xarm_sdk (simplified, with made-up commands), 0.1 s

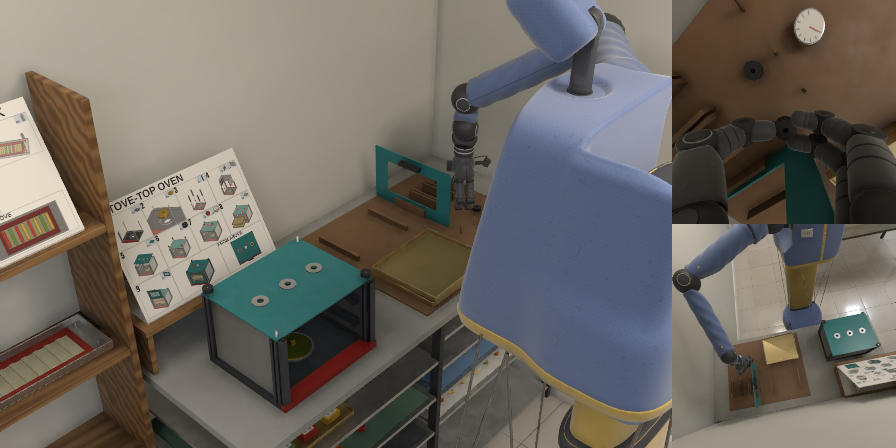R 716 -633 67, -1 0 -100, -73 68 1, 13, tips 0 -20 157, 15 17 160, -15 14 159. Base. Camera -582 1253 1440, 59 -60 -54, -72 -69 -2
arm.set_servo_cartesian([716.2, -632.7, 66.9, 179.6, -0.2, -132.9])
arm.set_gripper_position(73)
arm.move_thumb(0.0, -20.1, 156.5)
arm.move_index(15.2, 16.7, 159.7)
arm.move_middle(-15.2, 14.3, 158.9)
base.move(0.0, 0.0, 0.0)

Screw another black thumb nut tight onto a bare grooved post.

arm.set_servo_cartesian([715.6, -632.4, 131.1, 179.2, -0.5, -133.0])
arm.set_gripper_position(0)
arm.move_thumb(0.0, -4.6, 148.4)
arm.move_index(15.2, 1.0, 151.7)
arm.move_middle(-15.2, 2.0, 152.7)
